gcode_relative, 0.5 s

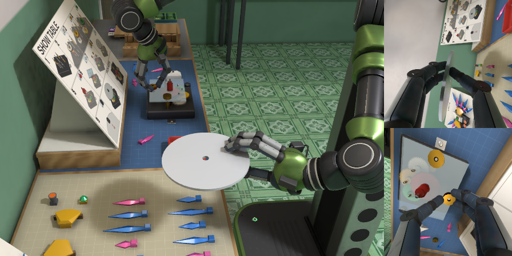R 537 -128 80, 1 0 -100, 91 43 0, 14, tips 0 -16 144, 12 14 146, -12 16 146. L 384 336 177, 88 -45 17, 15 -8 -98, 0, tips 0 9 144, 12 -7 146, -12 -6 146. Base. Camera 529 927 625, -9 -83 -56, -100 9 2

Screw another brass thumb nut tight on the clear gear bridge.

T1 G91 G1 X0.6 Y-1.1 Z2.5 A0.4 B0.1 C25.4 S22.0
T1 M100 (thumb) 0.0 -25.5 9.5
T1 M100 (index) 0.0 20.1 5.8
T1 M100 (middle) 0.0 22.7 6.6
